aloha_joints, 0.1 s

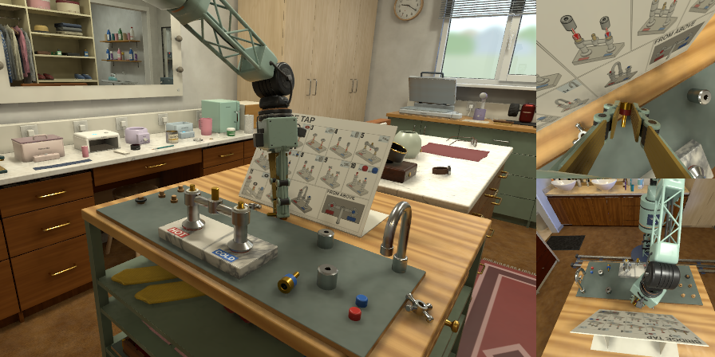R joints 5 70 52 -13 63 37, 1045 -163 895, -9 -20 -98, -58 -79 21, 25. Torso joints 233. Camera 323 -681 1257, 75 59 -30, 63 -78 4
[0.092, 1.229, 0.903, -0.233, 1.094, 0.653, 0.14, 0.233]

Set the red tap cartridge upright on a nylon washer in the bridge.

[0.085, 1.224, 0.876, -0.237, 1.169, 0.595, 0.08, 0.233]
